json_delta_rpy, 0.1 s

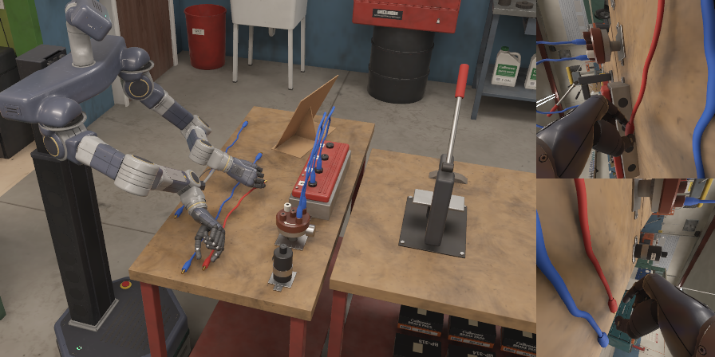R 499 -230 33, 3 -80 -60, 100 4 0, 15, tips 15 26 124, 15 69 125, 6 43 74, -10 41 66, -21 40 59. L 541 160 54, 39 69 -60, -87 49 0, 4, tips 15 -33 124, 16 -59 125, 7 -45 63, -10 -42 56, -22 -42 51. Base. Camera 1040 -1425 1137, -24 81 -54, 96 29 1

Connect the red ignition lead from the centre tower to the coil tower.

{"right": {"position": {"x": 0.4, "y": 0.0, "z": -5.5}, "rotation": {"roll": 0.0, "pitch": 0.0, "yaw": 0.5}, "grip": 0.13, "little": {"little_x": -0.1, "little_y": -0.9, "little_z": 1.0}}, "left": {"grip": 0.00}}
